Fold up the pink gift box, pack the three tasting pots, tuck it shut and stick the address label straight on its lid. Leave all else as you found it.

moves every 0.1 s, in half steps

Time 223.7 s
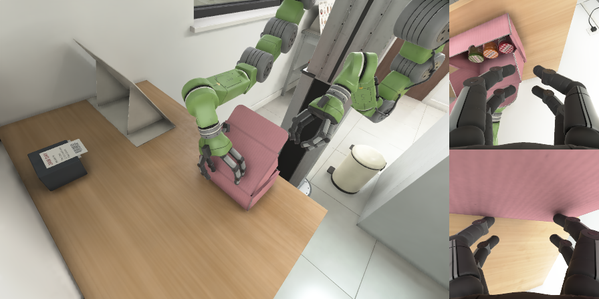C545 R516629349534591478583460462087t519449647i518552647m482551647r482449647e537575427 L570599364452576455545477414025t518521646i518479647m482479646r482521646e657598419

L490442571481558454500
L480448567477558455500
Ri500498500 L470456560473558459500
Rt500501500 L455468551467556465500
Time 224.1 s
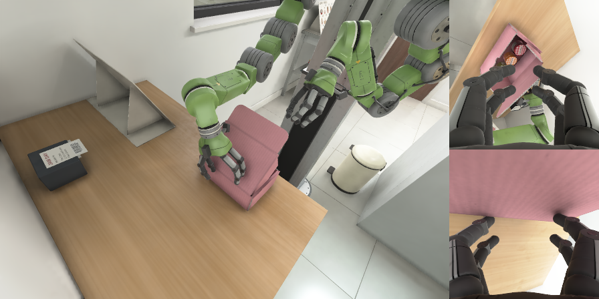C545 R516629349534591478583460461087t519449647i518551647m482551647r482449647e537575427 L566590376459582459502456410025t518521646i518479647m482479646r482521646e650588413

L441478543464556471500
L428486533462556476500
L425494525460554481500
Ri500498500 L437498519467542488500
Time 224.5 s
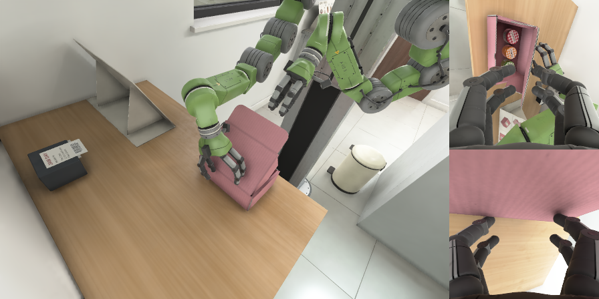C545 R516629349534591478583460461087t519449647i518552647m482551647r482449647e537575427 L550587384457577453455436437025t518521646i518479647m482479646r482521646e640584412

L456500513479530493500
Ri500497500 L477500506489516497500
hold
hold
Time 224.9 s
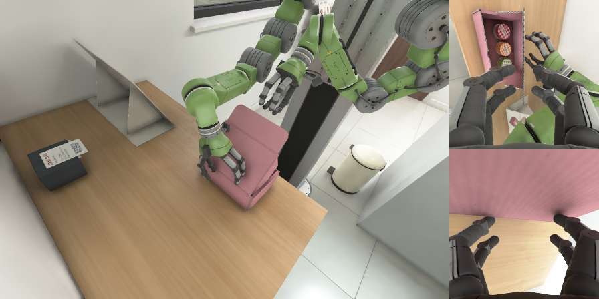C545 R516629349534591478583460461086t519449647i518552646m482551647r482449647e537575427 L545587384454574452448433447025t518521646i518479647m482479646r482521646e637584412

hold
hold
Rt499500500i500497500
L504498504
hold
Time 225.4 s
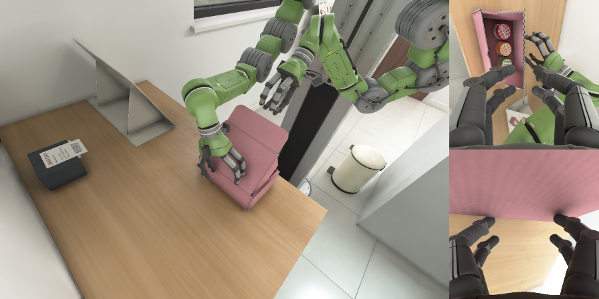C545 R516629349534591478583460461086t518449647i518552646m482551647r482449647e537575427 L546587384454574452448433446025t518521646i518479647m482479646r482521646e638584412

Ri500496501
Rt501500500
hold
L500502500
L491516492
L483532483500496500500
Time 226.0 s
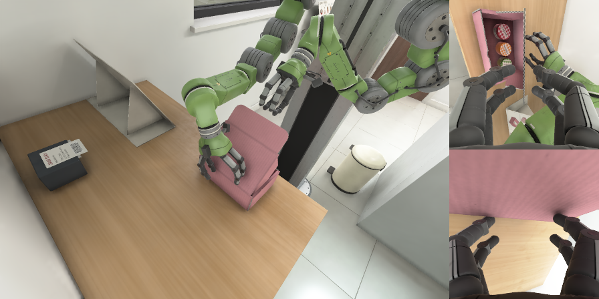C545 R516629349534591478583460461086t518449647i518551647m482551647r482449647e537575427 L545588384454574452448433446025t518521646i518479647m482479646r482521646e637585412

L477540478
Ri500496500 L477538478t500498500i500503500m500502500r500498500
L486524486t500496500i500505500m500505500r500496500
Li500505500
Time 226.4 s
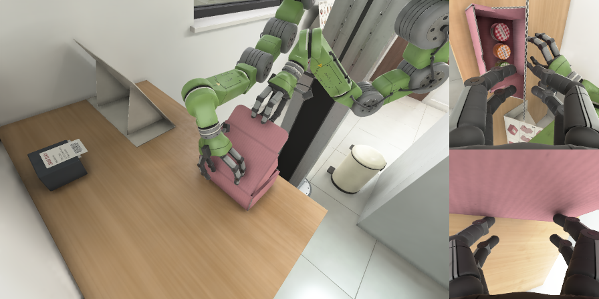C545 R516629349534591478583460461086t518449647i518551647m482551647r482449647e537575427 L540595379455575451449433445021t518519646i518481647m482481646r482519646e635588412

Lt500496500i500505500m500505500r500496500
Lt500496500i500505500m500505500r500496500
Lt500496500i500505500m500505500r500496500
L501498501t500496500i500505500m500505500r500496500
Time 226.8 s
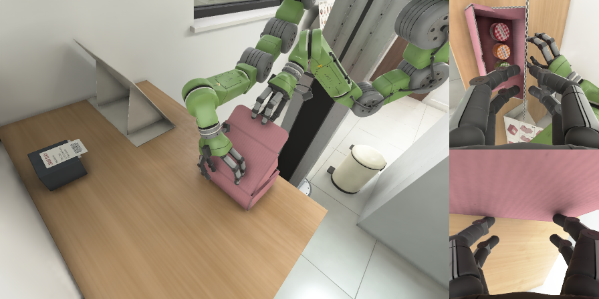C545 R516629349534591478583460461086t518449647i518551647m482551647r482449647e537575427 L540595379455574451449433445010t518514646i518487647m482487646r482515646e635588412

Lt500496500i500505500m500505500r500496500
Lt500496500i500505500m500505500r500496500
Lt500496500i500505500m500505500r500496500
Lt500496500i500505500m500505500r500496500
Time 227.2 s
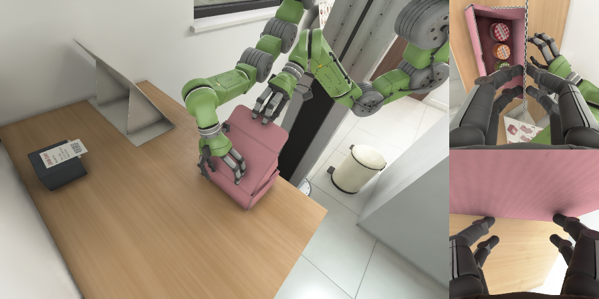C545 R516629349534591478583460461086t518449647i518551647m482551647r482449647e537575427 L540595379455574451449433445002t518510646i518492647m482492647r482511646e635588412

Lt500501500i500501499m500501500r500495500
Lt500497499i500506498m500505498r500496499
Rt500499501 Lt500491496i500515493m500514493r500488494
Lt500484493i500523488m500522488r500480489
Lt500483491i500525485m500524486r500477486
Rt500500499 L501500501499500501500i500524486r500477487
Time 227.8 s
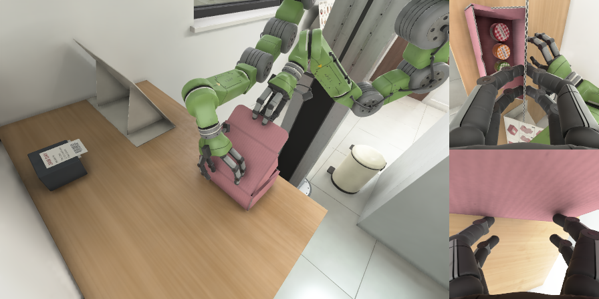C545 R516629349534591478583460461087t518448647i518551647m482551647r482449647e537575427 L540595379455574451449433446000t518507646i518494647m482495646r482508646e635588412

R504500501501498501500 L503500503496500504500
R508500500501496501500t500501499i500497501 L504502504490500510500r500478488
R507500501499496501500 L507510507480500517500
L510518510472500526500
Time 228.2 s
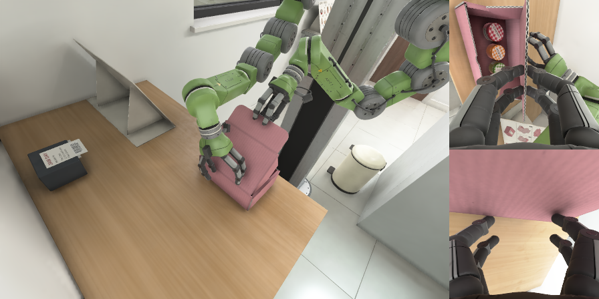C545 R516629348534591478584460463084t518449646i518549647m482551647r482449647e537574427 L541596380448565444456424453000t518508646i518495646m482495646r482508646e640591412

Ri500499500 L513528513462500536500
R504502501501498501500i500499500 L514538514455500543500
Ri500501500 L514546511454500544500i500523487m500522488
L509550506452502543500
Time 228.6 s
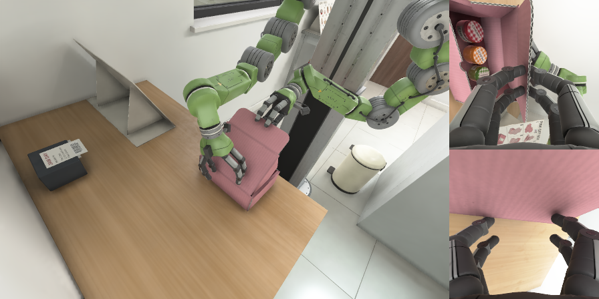C545 R517629349534592479584460463084t518448646i518549647m482551647r482449647e537574426 L544602382435526429482404480000t518509646i518496645m482496645r482509646e657598409

Ri500502500 L503552503455502540500i500521488m500520489
Rt501501501 L497554500461502537500
Ri500503500 L491552494469500529500i500522488m500521489
Rt501503501 L489550489476500521500
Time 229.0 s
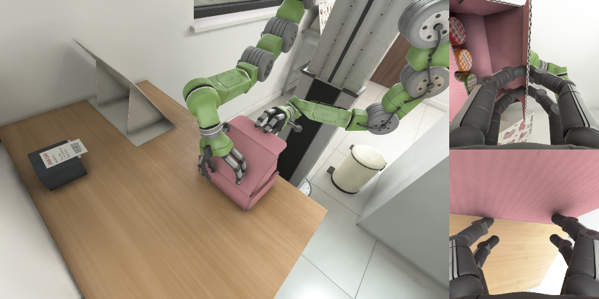C545 R516629348534592479584460464086t518447647i518549647m482551647r482449647e537574426 L544611383432491427506400507000t518509646i518496645m482496645r482509646e659603407

L484542485483500514500
Rt501503500i500503500 L484538485489500511500t500483492i500524486m500523487
Rt501503500i500503500 L484532485494500506500
R509506506501498501500 L486530486t500488494i500520489m500519489r500483492
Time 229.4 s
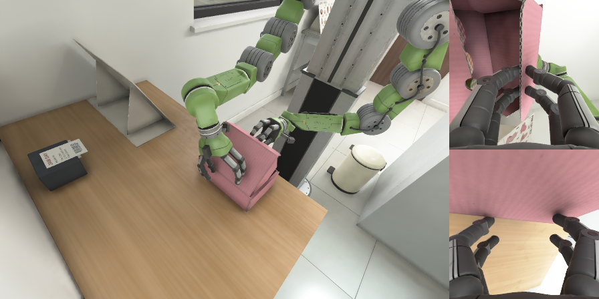C545 R516629348534591479584460463086t518448647i518551646m482551647r482449647e536574426 L541618380433480428514402515000t518508646i518494647m482494647r482509645e655605409

R509506506500496503500 L490528490504500496500t500496499i500508497m500508497r500494498
R509506506501496504500t501503499 L496528493511500489500t500501500i500501499m500502499r500499500
R509506506503496506500 L499524496524498478500t500502500i500501498m500502498r500500501
R509506506504494504500 L500522497532498470500t500503500i500502497m500502497r500501500
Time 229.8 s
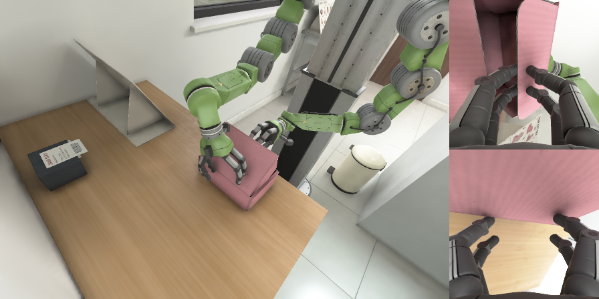C545 R516629348533592480586462466086t518449646i518551646m482551647r482449647e537574426 L541623380432493427505400505007t518511646i518488649m482487649r482512645e655605409

R510508507504494504500 L501520499539500463500t500502500i500503497m500503497r500500501
R510508507503494506500 L501518499543500458500t500501500i500505497r500499501
R510508507502492507500 L503514500545498457500i500507496m500508496r500497500e500476506
R510508507500492508500e511510503 L504510504542500460500t500499499i500505497m500505497r500497499e489476509
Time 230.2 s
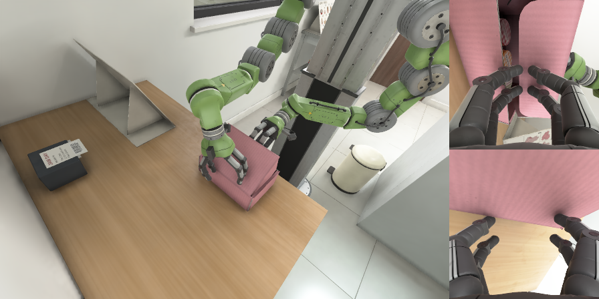C545 R517629349531593482588465469087t519450646i518553646m482551647r482449647e538573426 L541627380436533431478406476005t518512646i518491646m482491646r482513646e657602409

R510506507502494510500i500500501e509514503 L504512507534500468500i500502499m500501499r500498499e486482509
R510506507500494511500t501501501e516516504 L503516506522500480500i500500501e489496506
R510508507499492513500i500499501 L501512504514500489500t500501501i500499501m500498501r500499500
R510508507499492513500t500501501 L503508506508500491500r500499500
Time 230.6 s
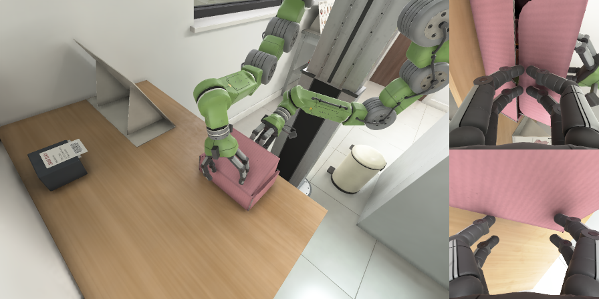C545 R518630349526595482591470473087t519450647i518553647m482551647r482449647e541576427 L542630381441550437466413463002t518510644i518492646m482492645r482511645e656599410

R509510508500494511500 L506504508506500494500t500503502
R509512508500494511500t499500500i500498501 L511504511t500504502i500498501
R509514508502494513500t499499500 L519496518503500497500t500505502i500497501
R507512507i500497501 L520488522504500496500t500506502
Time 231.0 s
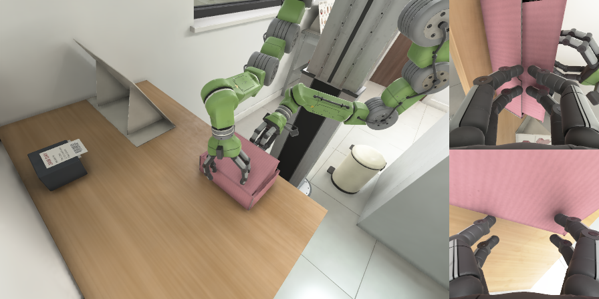C545 R519630349519597483594477476087t518450647i518553647m482551647r482449647e543578428 L545631384443554438463416460006t518513646i518491646m482491646r482511645e657599410

R506510506501496507500 L514490517504500496500t500501501i500496501m500497501
Lt500499500i500497500m500496501r500501501
R501506504i500496501 Li500497500r500502501
L501500501m500498500
Lt500502500i500497500m500497500r500504500
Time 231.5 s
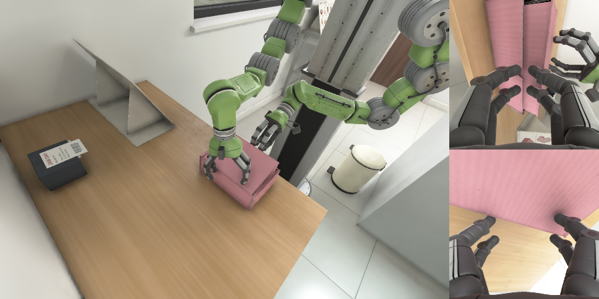C545 R519631350518597483595478477087t518450647i518553647m482551647r482449647e544578428 L546630385443556439462417459010t518513646i518487647m482487647r482512646e657598409

R503506506500496508500 L504496504t500508500i500492500m500492500r500509500
R504508507502492513500i500495500 L506492506
R506512506503492514500i500494500 L507492507
R504510504506494514500i500494500 L507492507
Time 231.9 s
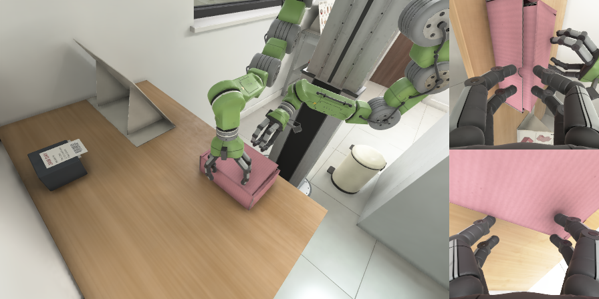C545 R519631350513598484597484480086t518450647i518552646m482551647r482449647e546579428 L547629386443556439462417459024t518521646i518480647m482480647r482520646e658598409

R503510506507496513500 L507492507
R503510503507496510500i500494501 L507492507
R501512504507498510500 L507492507
R500508503506498508500i500495501 L507492507
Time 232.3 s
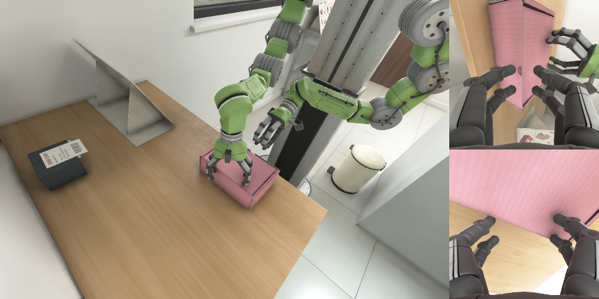C545 R520632350508599489598490481086t518450647i518551646m482551647r482449647e547578426 L549627387443556439462417459025t518521646i518479647m482479647r482521646e659598408

R501510504 L507494507
L504492507
R497508506496500499500 L504490507
R497502506491502494500i500495501 L506490506
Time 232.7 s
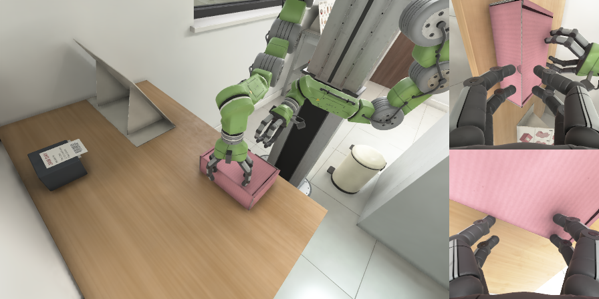C545 R520632350508599490598490481085t518450647i518551646m482551647r482449647e547578426 L550626389443556439462417459025t518521646i518479647m482479647r482521646e660597408

R493482501 L503488503
R489458500 L496484496
R473442519t500499499i500501500 L476476476
R460442550t500502500i500498500m500498500r500502500 L451470455500502503500
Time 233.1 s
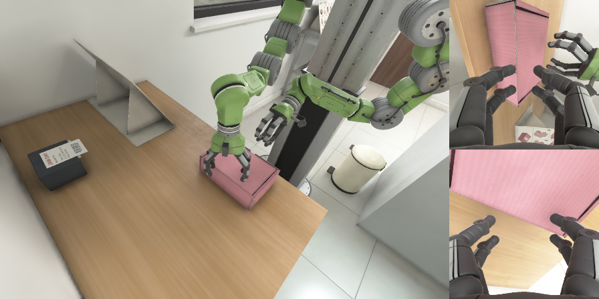C545 R517625351509599487597488481081t518449647i518547647m482551647r482449647e545577428 L548622386443556439462417459025t518521646i518479647m482479647r482521646e658597409

R450442580500502500500t500508500i500492500m500493500r500508500 L431472436499502507500
R447446600503506500500t500512500i500489500m500489500r500512500 L420480422496502510500
R459462616506512503500t500510500i500489500m500489500r500512500 L416488415496502513500
R473478625509516503500t500506500i500488500m500488500r500512500 L415494412496504516500
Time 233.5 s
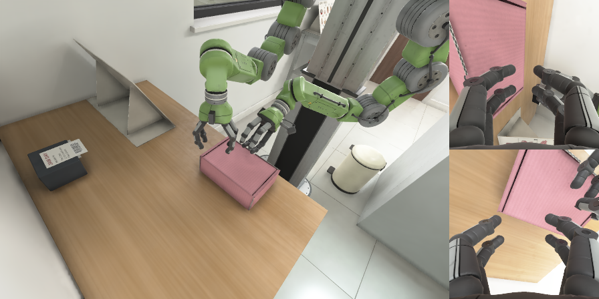C545 R507615367508599487597489478064t518459647i518539647m482543647r482458647e543578439 L534618373440552439466415461025t518521646i518479647m482479647r482521646e646599412

R486492629511518503500t500508500i500488500m500488500r500512500 L417498410497504517500
R493498630511520503500t500512500i500494500m500488500r500511500 L418500412496504518500
R495504632513520504500i500495500m500494500r500505500 L420500413495504517500
R495504632513520504500m500495500r500504500 L424500417496504516500
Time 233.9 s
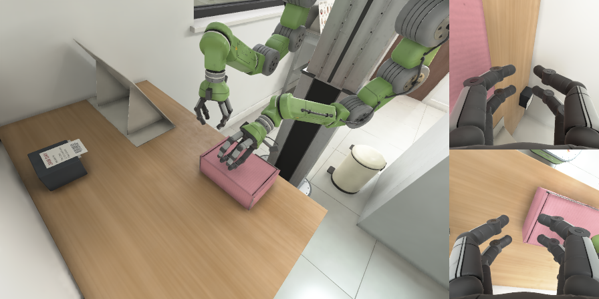C545 R504614398504600492592494462040t518472647i518528647m482528647r482472647e550580456 L514618351432542440476410464026t518521646i518479647m482479647r482521646e631600409

R494504629511520503500t500503499i500494499m500494499r500506499 L438500434497504511500
R494504623510520504500t500501500i500499500m500498500r500502500 L457500455499502507500
R496502599510516504500 L480500478500500506500
R499500569509512503500i500502500 L496500493500500503500
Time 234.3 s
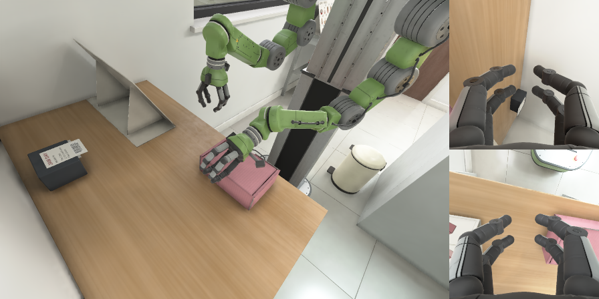C545 R502615422500600498587499450035t518474647i518525647m482525647r482475647e558580469 L504618341429537440481408466026t518521646i518479647m482479647r482521646e621599404

R500500537m500501500
R502500513
L501500501
hold
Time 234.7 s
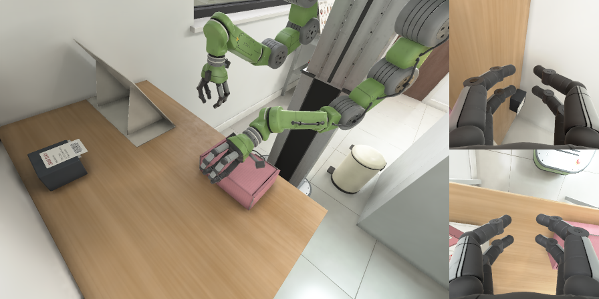C545 R502615427499600500585500448036t518474647i518526647m482526647r482475647e559580471 L504618341429537440481408466026t518521646i518479647m482479647r482521646e621599404

hold
hold
R503498503
R504496504
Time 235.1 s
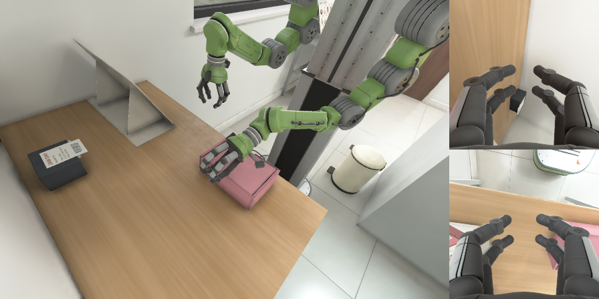C545 R502615427499600500585500448036t518474647i518526647m482526647r482475647e559580471 L504618341429537440481408466026t518521646i518479647m482479647r482521646e621599404

hold
hold
hold
B501499499
B508496494
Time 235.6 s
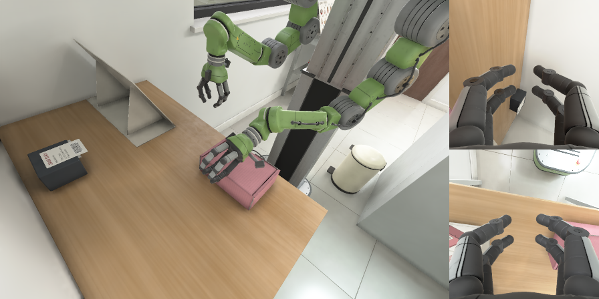C545 R502614428499600500585501447036t518474647i518526647m482526647r482475647e560579471 L503618341428537441481408466026t518521646i518479647m482479647r482521646e621599404

L501498501 B518491485
B529485476
B538480469
L490506499 B546476463
